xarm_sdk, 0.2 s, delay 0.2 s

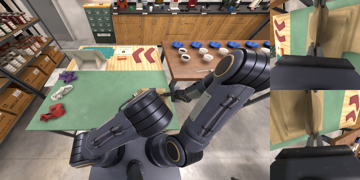R 448 -284 958, 56 12 -82, 82 6 57, 10. L 441 -154 958, 58 -22 -78, -81 -6 -58, 8. Base. Head 0 55. Camera 45 -2 1593, 57 0 -82, 0 -100 0
right.set_servo_cartesian([448.3, -284.0, 957.7, 144.9, -3.6, 97.0])
right.set_gripper_position(75)
left.set_servo_cartesian([440.6, -154.1, 958.0, -143.5, -12.5, -94.9])
left.set_gripper_position(63)
base.move(0.0, 0.0, 0.0)
head.move(0.0, 55.0)

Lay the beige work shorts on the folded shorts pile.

right.set_servo_cartesian([428.8, -287.2, 931.7, 140.9, -3.4, 97.3])
right.set_gripper_position(40)
left.set_servo_cartesian([419.6, -157.8, 931.5, -139.4, -11.6, -95.4])
left.set_gripper_position(38)
